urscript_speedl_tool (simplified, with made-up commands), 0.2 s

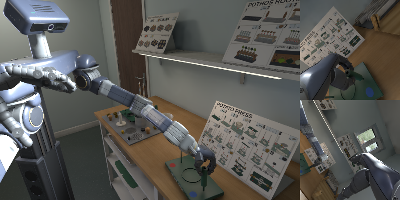R -194 136 309, 70 71 10, 49 -58 66, 96, tips 15 -12 123, 21 106 124, 4 106 125, -13 107 122, -28 104 102. L 187 553 592, 3 100 3, -94 3 -33, 16, tips 15 -32 124, 24 -62 124, 6 -63 125, -10 -43 56, -22 -42 51. Base. Camera 675, -2 37 93, 100 6 0

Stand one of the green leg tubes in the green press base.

right: speedl(in_tool([0.000, 0.000, 0.000, 0.00, 0.00, 0.00]), a=5)
right: rq_move(0)
right: set_thumb([0.000, 0.000, 0.000])
right: set_index([0.000, 0.000, 0.000])
right: set_middle([0.000, 0.000, 0.000])
right: set_ring([0.000, 0.000, 0.000])
right: set_little([0.000, 0.000, 0.000])
left: speedl(in_tool([0.003, 0.003, 0.094, 0.00, 0.00, 0.00]), a=5)
left: rq_move(253)
left: set_thumb([0.000, 0.000, 0.000])
left: set_index([0.000, 0.000, 0.000])
left: set_middle([0.000, 0.000, 0.000])
left: set_ring([0.000, 0.000, 0.000])
left: set_little([0.000, 0.000, 0.000])
set_base([0.000, 0.000, 0.00])
